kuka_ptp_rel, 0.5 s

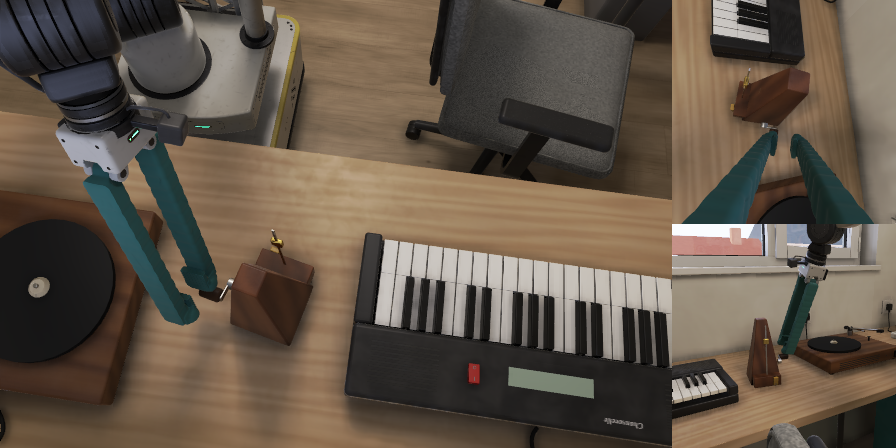R joints -28 1 117 -5 40 -49, 679 302 105, 36 13 -92, 92 -19 34, 30. Torso joints 101. Camera 805 534 827, -34 -5 -94, -15 99 0

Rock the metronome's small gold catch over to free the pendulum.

PTP_REL {A1 0.52, A2 0.53, A3 -0.07, A4 0.25, A5 -0.50, A6 -0.65}
